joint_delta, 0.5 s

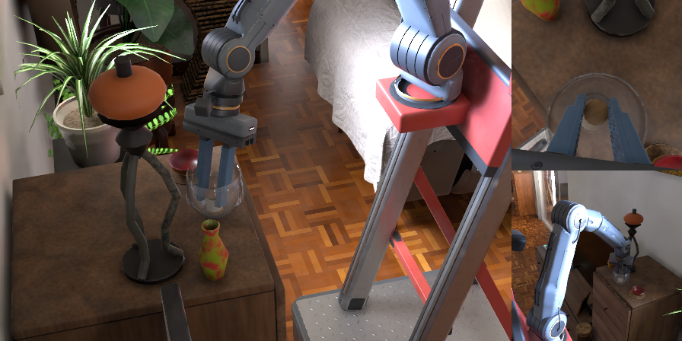R joints -23 14 114 12 36 -32, 563 252 42, 22 22 -95, 72 -70 0, 30. Torso joints 634. Camera 720 1493 1014, -15 -79 -59, -97 22 -4

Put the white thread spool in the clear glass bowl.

R500500500499500501515
